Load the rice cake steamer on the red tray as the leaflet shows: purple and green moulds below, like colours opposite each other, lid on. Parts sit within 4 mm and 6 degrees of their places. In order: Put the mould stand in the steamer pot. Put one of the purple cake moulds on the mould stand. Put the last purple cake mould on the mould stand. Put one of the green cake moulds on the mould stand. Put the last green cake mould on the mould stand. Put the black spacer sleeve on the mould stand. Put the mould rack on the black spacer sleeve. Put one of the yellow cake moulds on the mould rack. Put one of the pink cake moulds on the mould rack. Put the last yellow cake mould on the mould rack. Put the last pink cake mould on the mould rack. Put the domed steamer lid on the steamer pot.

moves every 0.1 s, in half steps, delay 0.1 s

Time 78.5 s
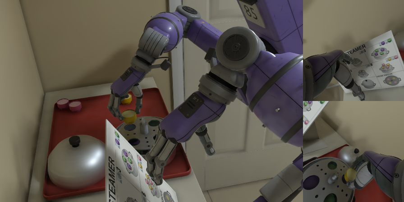C530 R471639474500600500409500459039t515519624i524573625m506573626r490542556e521598554 L505604377500600500592500540096t515512623i521394624m504394625r487393622e577591341

R499528502
R500520500
R500516500
hold
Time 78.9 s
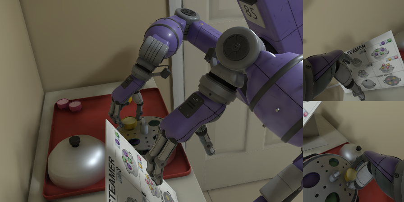C530 R471645474500600500409500459039t515519624i524573625m506573626r490542556e521600555 L505604377500600500592500540096t515512623i521394624m504394625r487393622e577591341

hold
hold
R500502500t500506499i500497499m500497499
Rt500501500i500499500m500499500
Rt500499500i500501500m500501500
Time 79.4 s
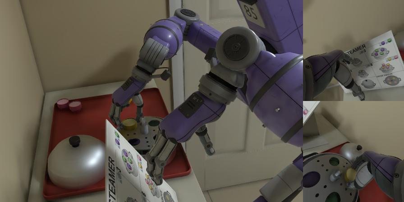C530 R471647474500600500409500459039t515519624i524573625m506573626r490542556e521601555 L505604377500600500592500540096t515512623i521394624m504394625r487393622e577591341

R500500500t500499500i500502500m500502500
Rt500498500i500503500m500503500
R500498500t500498500i500503500m500503500
R499478502t500493500i500507500m500508500r500499504
R493458508t500495500r500498506
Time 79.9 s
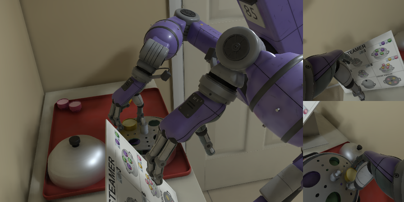C530 R471647474500600500409500459045t515516625i524576625m506576626r490542556e521601555 L505604377500600500592500540096t515512623i521394624m504394625r487393622e577591341

R470462532r500498507
R444480559500498500500m500501500r500499506
R430498575500496500500
R426506580r500500502
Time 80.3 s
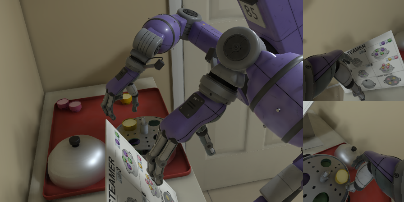C530 R465640480500600500409500459056t515511625i524582625m506583626r490540563e523602557 L506604377500600500592500540096t515512623i521394624m504394625r487393622e577591341

R423510582500498500500r500500501
R423512582500498500500
R424516580502496501500m500500499
R426518580
